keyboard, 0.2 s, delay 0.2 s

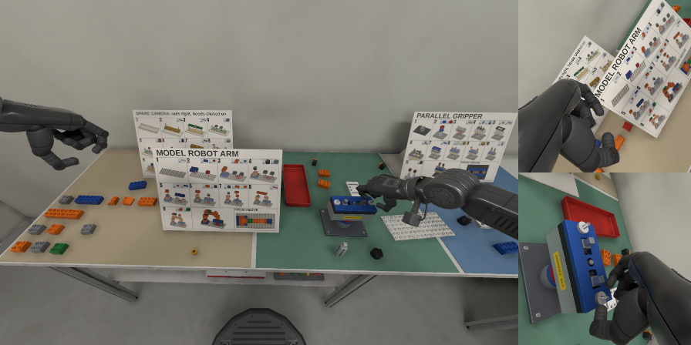R 369 498 359, 18 97 17, -66 -1 75, 15, tips 17 25 106, 17 68 107, 6 44 74, -10 40 65, -22 39 59. L -362 256 296, 0 100 0, -51 0 -86, 15, tips 17 -26 107, 17 -68 108, 6 -43 74, -10 -40 66, -22 -39 59. Base. Head 0 45. Camera 1470, 0 71 71, 100 0 0

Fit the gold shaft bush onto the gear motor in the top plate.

R> a41 r8 s8 k1 q2 j1 z2 thumb 0 -1 -1 index 0 2 1
